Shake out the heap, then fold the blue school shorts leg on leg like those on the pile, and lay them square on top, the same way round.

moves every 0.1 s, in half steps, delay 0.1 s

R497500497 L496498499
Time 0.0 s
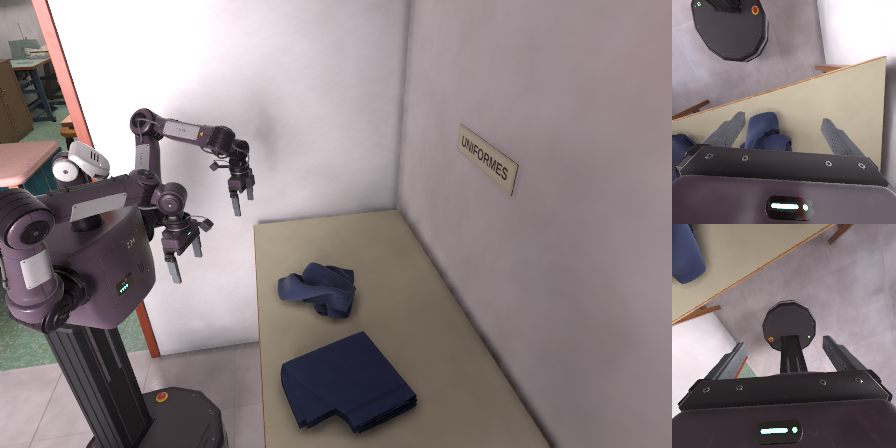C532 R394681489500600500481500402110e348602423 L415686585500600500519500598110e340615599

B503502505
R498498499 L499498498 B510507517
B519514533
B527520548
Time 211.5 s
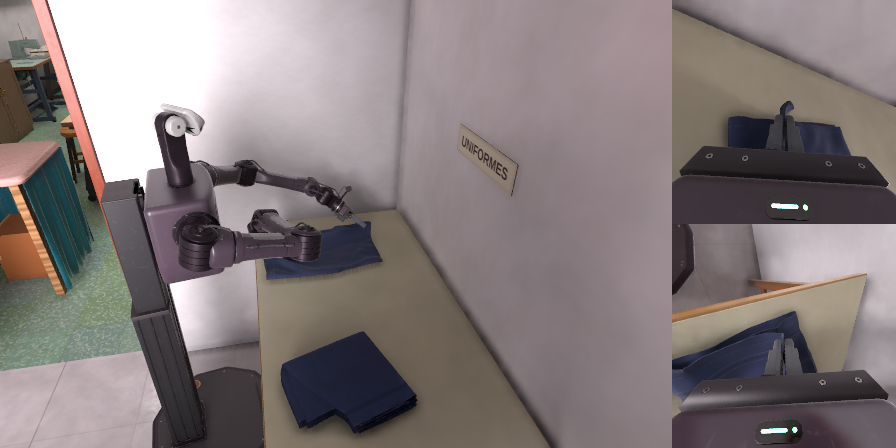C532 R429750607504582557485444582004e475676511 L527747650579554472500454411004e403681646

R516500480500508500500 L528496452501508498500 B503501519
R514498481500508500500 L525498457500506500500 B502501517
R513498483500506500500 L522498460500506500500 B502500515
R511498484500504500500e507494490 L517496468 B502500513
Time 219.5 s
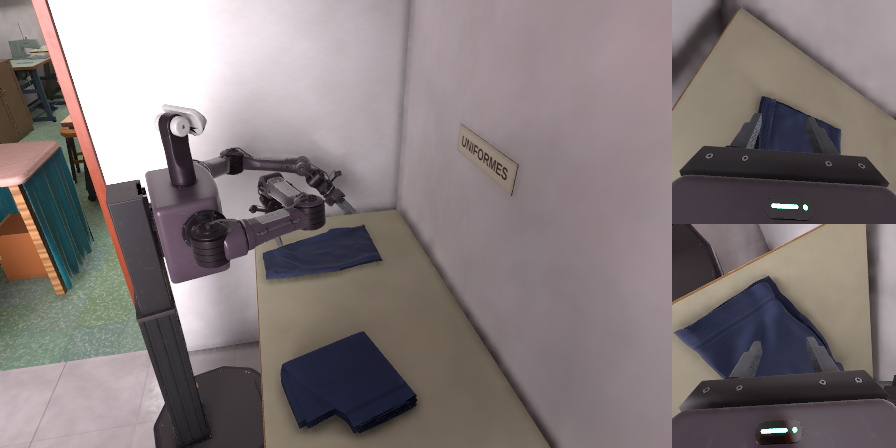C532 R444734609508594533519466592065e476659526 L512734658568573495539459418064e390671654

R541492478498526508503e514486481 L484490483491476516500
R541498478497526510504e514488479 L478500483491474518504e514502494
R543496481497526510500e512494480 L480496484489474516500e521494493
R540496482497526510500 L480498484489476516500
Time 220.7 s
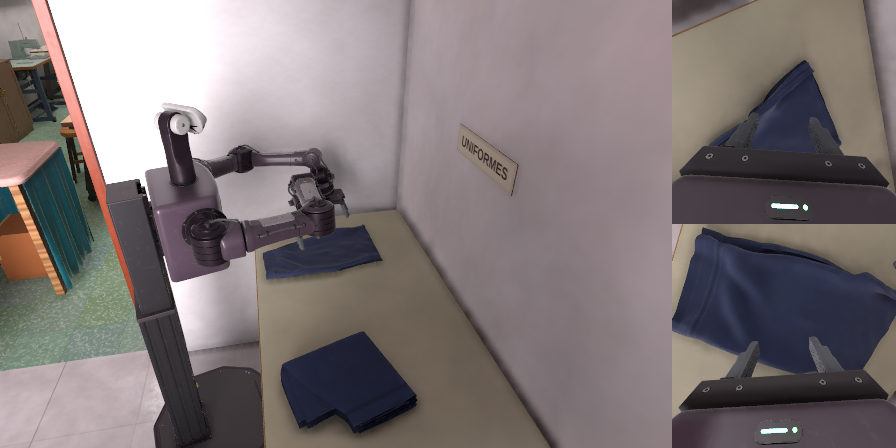C532 R472734599505597523574481564072e483656513 L499735649534594506589470465072e401667650

R537512486497526510500 L476512481491476516500e532494484
R539516488498526508505 L476514481491476516505e529486485
R539518488498526508500 L476516481489476518500e528488483
R538518490497526510507 L476518481489474518500e530486481
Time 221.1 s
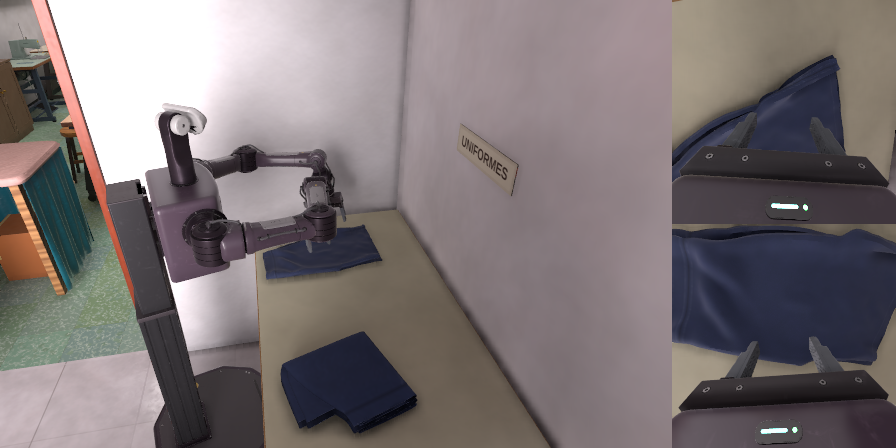C532 R481738597503598520587488548072e484659511 L494739645521598504597479485077e406666648

R538522490497526510500 L474520480491474516500e532490482
R536522491498526508508 L476518481491476516503e528492481
R533522493498524508500 L476520481489478516500e528490481
R529522492498522508500e495508509 L480520482492480514500e522494479
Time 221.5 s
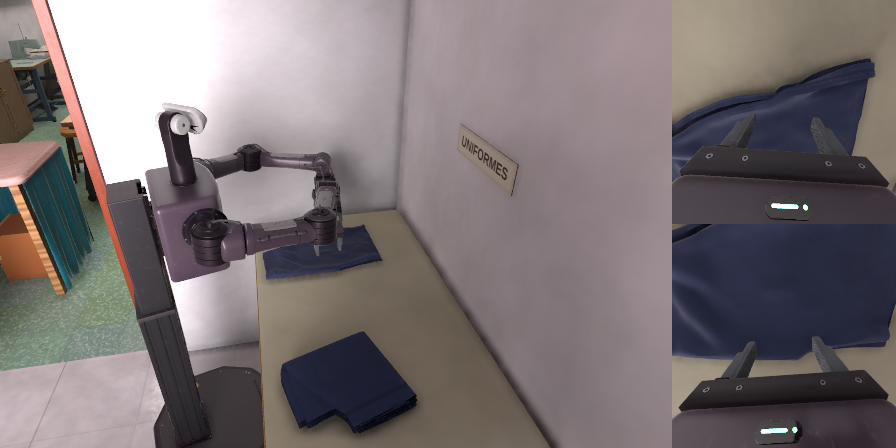C532 R490744595499598517596496528080e484662511 L489744641507600498599493508080e411663644

R525516492498516506500e495502509 L483514487495482511500e521498483
R518510495499512504500 L487510488496488507500e516498488
R509506496 L491504493497494503500
hold
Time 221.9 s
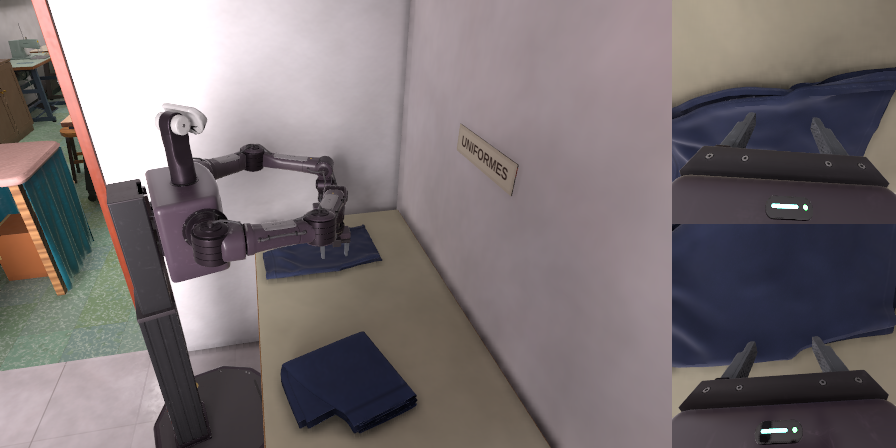C532 R494747595497599516598500518080e484663512 L486747640501600495598500518080e413662642

hold
hold
R499504498 L499504498
R499510498 L499512498
R498518499502502501500 L499520498e515498490
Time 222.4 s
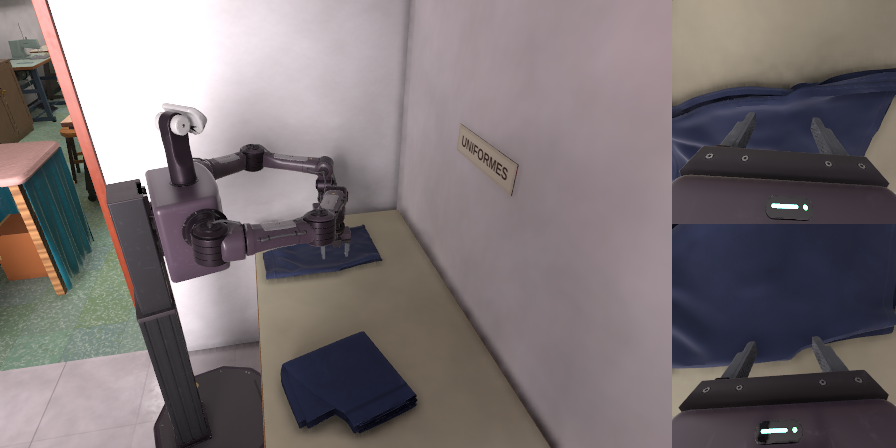C532 R494748595497599517598500518080e483664512 L486748640501600495598500518080e414663642

R498524499 L496524499e513494491
R499526496 L498524499e515494490
R499524498 L499524498e511500489
R499520498 L499520498e513502489
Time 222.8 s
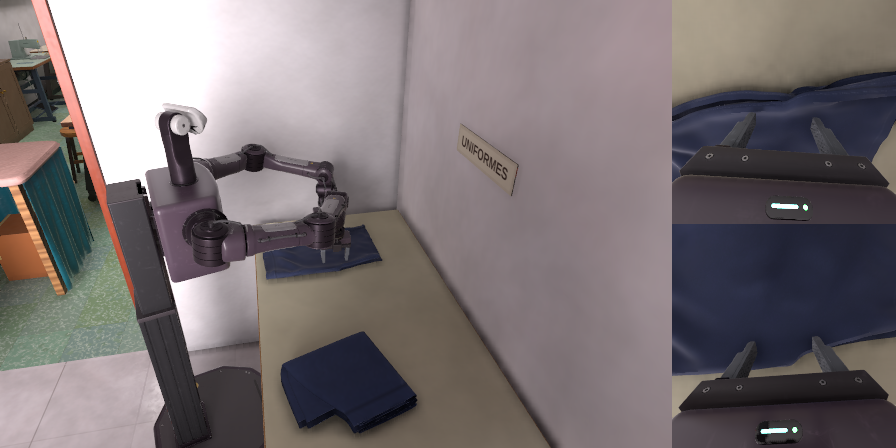C532 R494752595497598517598500518080e483666512 L486753640501600495598500518080e415662641

R497516497 L496516499e511504491
L499506498500498500500
R499500498
hold
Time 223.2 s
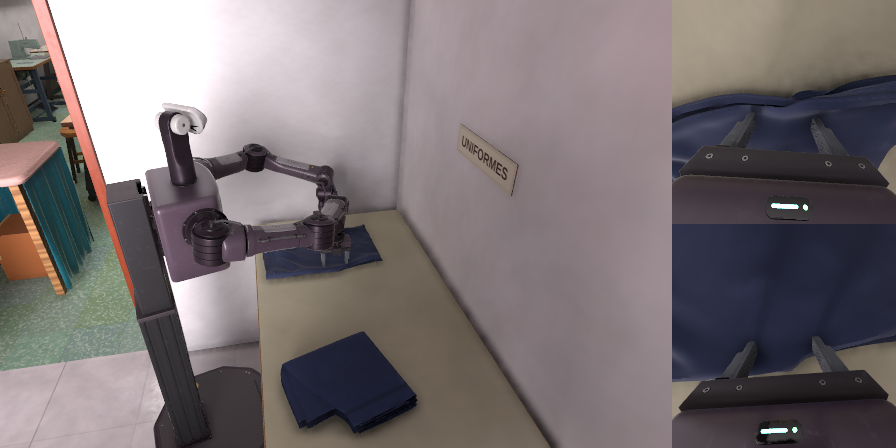C532 R494756595497598517598500518080e482668513 L486757640501600495598500518080e416662641

L497498497
hold
R499500498 L497502497
R499504498500500500494 L499506498500500500494
R499504498 L499508498
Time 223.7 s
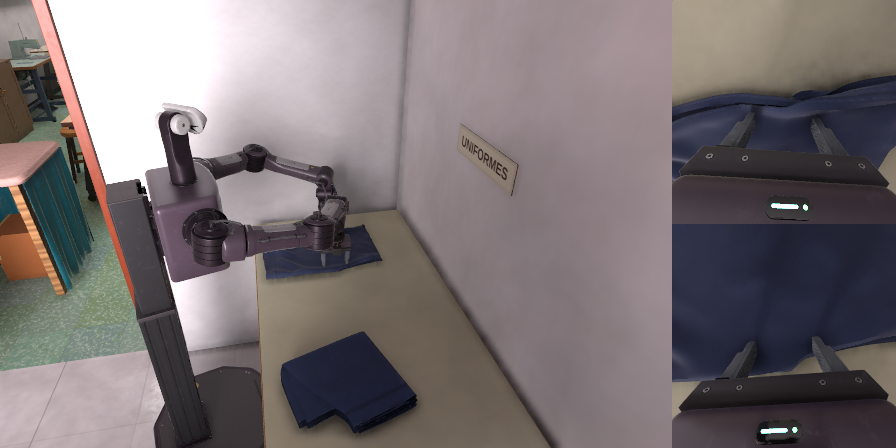C532 R494756595497598517598500518080e482668513 L486757640501600495598500519080e415662641

R498504499 L497508495
R499504498 L497508495
R499504498 L497510495
R499506498 L497512497
